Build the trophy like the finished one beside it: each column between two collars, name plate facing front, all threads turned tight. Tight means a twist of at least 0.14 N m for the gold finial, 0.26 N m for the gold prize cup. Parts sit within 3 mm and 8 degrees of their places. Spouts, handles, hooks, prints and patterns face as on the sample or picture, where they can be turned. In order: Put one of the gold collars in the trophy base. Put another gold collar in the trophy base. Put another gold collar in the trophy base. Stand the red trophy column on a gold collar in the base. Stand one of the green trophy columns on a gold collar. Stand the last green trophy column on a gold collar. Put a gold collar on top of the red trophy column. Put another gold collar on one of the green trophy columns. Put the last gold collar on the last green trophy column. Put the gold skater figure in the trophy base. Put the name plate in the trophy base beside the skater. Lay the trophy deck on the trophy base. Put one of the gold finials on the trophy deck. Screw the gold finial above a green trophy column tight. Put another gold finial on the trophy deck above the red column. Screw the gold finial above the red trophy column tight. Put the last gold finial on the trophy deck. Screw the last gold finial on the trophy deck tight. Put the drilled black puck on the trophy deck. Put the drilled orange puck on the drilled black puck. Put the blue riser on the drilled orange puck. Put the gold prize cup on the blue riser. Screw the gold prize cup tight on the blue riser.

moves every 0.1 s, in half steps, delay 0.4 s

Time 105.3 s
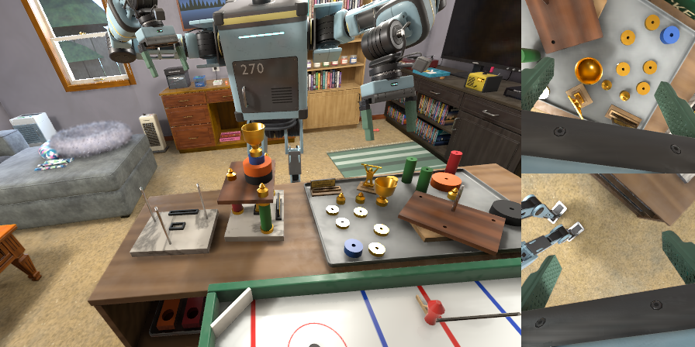C532 R424531464520596483441498419110e361509520 L574569391510593464404499471110e617498467

hold
L497514491e499516494
L495532479498502500500e492530485
L492552466496506499500e484536477
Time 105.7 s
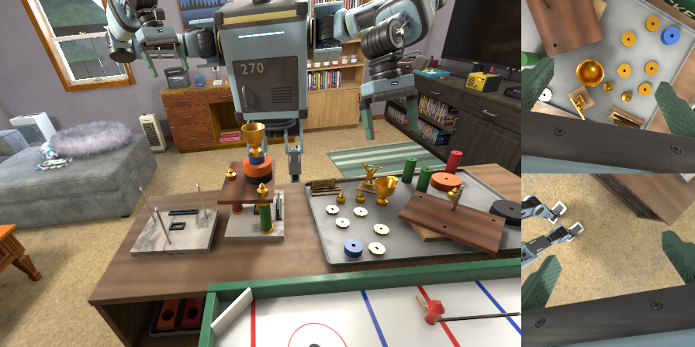C532 R424531464520596483441498419110e361509520 L574568391511593464404500472110e617497467

L487560457494508499500e472532471
L484574453494508499500e463536465
L484580449494508499500e457542464
L484580449494508499500
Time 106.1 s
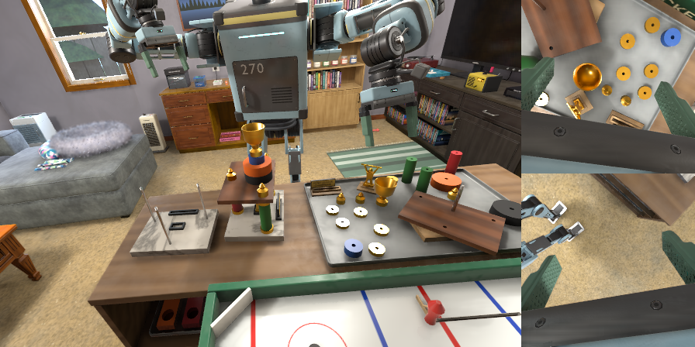C532 R424531464520596483441498419110e361509520 L573573388511592463404500473110e616500466

L484582449494508499460
L487588455494508499460
L488588463492508501460
L490584474492508501461
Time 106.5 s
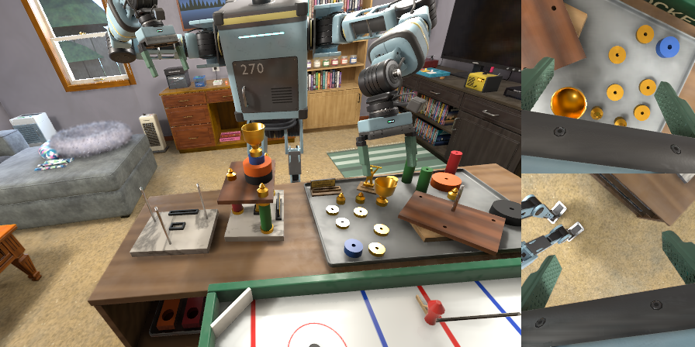C532 R424530464520596483441498419110e361509520 L570588378509591459402500479110e608508459

L495576483494508499500e467546490
L498560489494506499500
L499542496
L500524500
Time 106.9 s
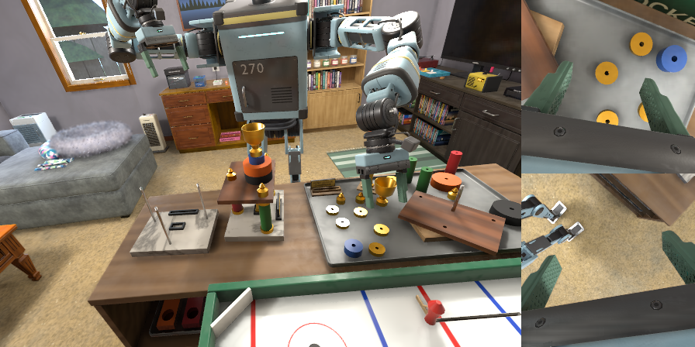C532 R424530464520596483441498419110e361509520 L568607369507589455401500485067e599520453

R500500500
hold
hold
L500510502
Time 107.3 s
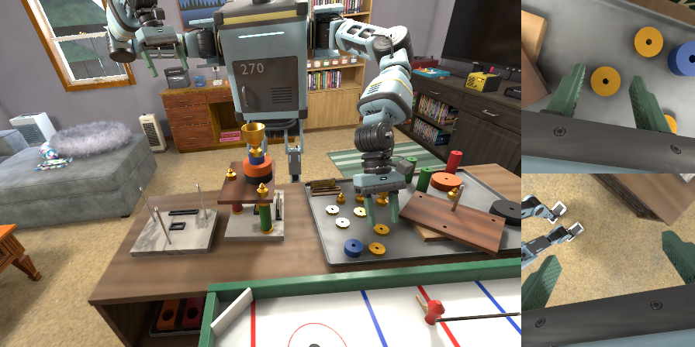C532 R424530464520596483441498419110e361509520 L567618367506587452401500488049e593529452

L500520502
L500524502
L500520500498502500500
hold
L500504500500500500500
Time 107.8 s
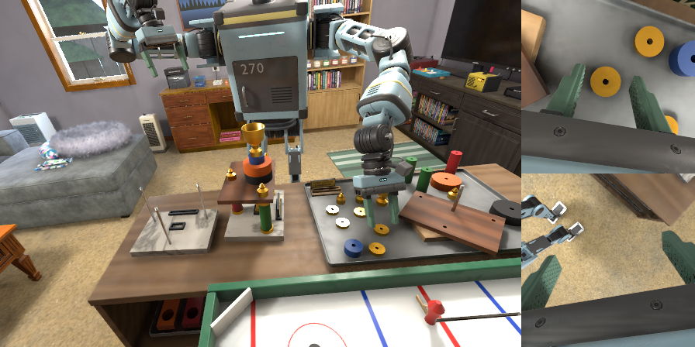C532 R424530464520596483441498419110e361509520 L567619367506587451401500488049e593530452

L500500500
hold
L500500500500500500483
L500500500
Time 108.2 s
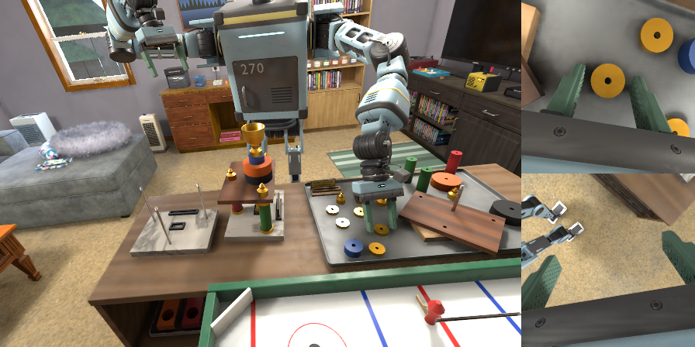C532 R424530464520596483441498419110e361509520 L567624367506587451401500489049e592533452

L500502500
hold
hold
hold
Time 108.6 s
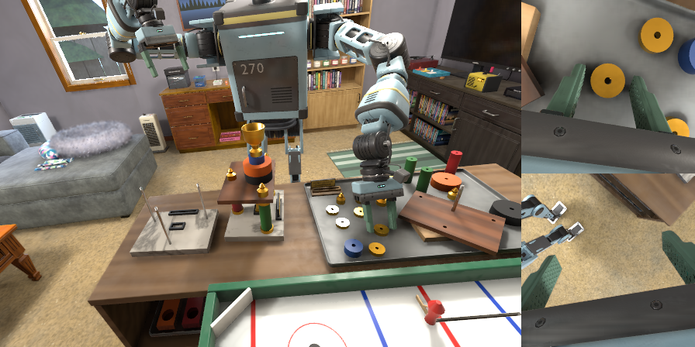C532 R424530464520596483441498419110e361509520 L567624367506587451401500489042e592533452

L500482500
L500458500
L498428498
L495412503e526440502
L489400506e526432504
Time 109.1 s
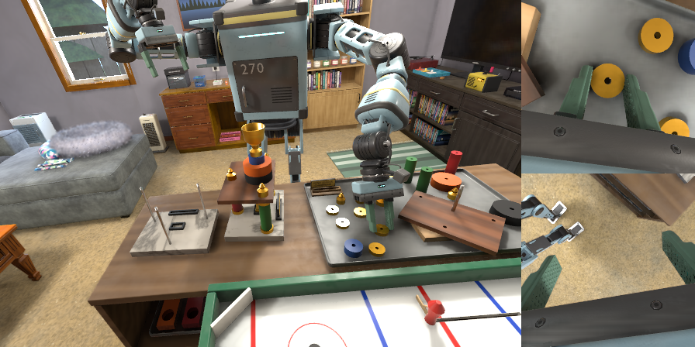C532 R424530464520596483441498419110e361509520 L567624367506587451401500489034e592533452

L484398509e523436508
L474400512e517442509
L465400514e509444508
L458408519e501448504
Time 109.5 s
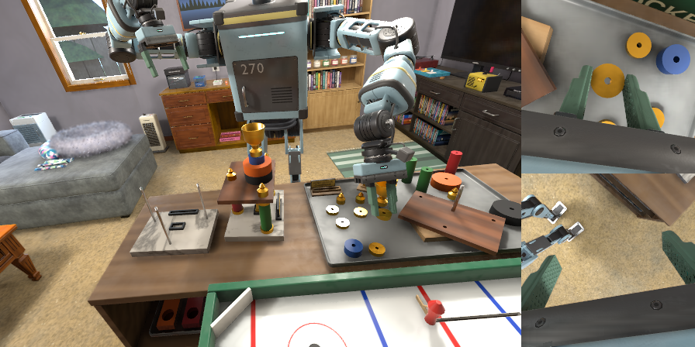C532 R424530464520596483441498419110e361509520 L566607367506587451401500489034e596524452

L450408522
L441414526
L436418528
L434424529
